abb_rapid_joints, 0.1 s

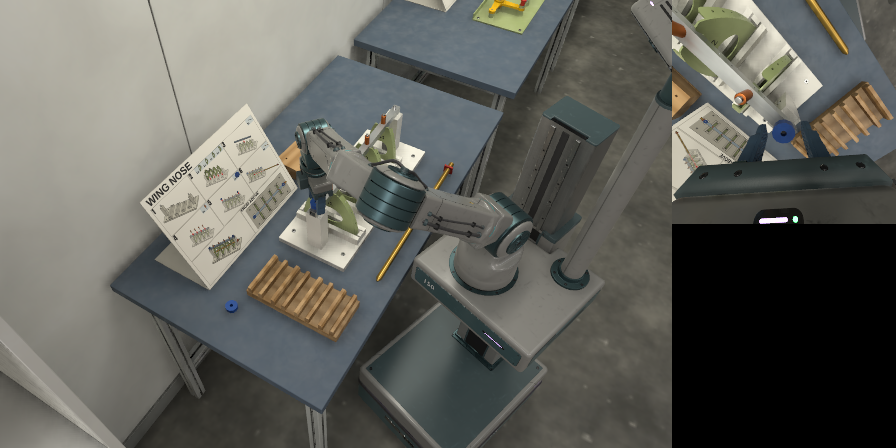R joints 7 50 -79 116 55 65 89, 258 -389 190, 0 -1 -100, 35 94 -1, 48. Torso joints 530. Base. Camera 829 341 1255, -41 -47 -78, -75 66 0
MoveAbsJ [6.7,49.5,-78.7,116.5,55.4,64.6,89.2], vmax, fine, tool0;
g_MoveTo 48.0;
Set_torso [530.2];
Set_base [0.0,0.0,0.0];

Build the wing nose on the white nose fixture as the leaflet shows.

MoveAbsJ [5.7,48.4,-80.4,115.6,53.6,66.0,90.4], vmax, fine, tool0;
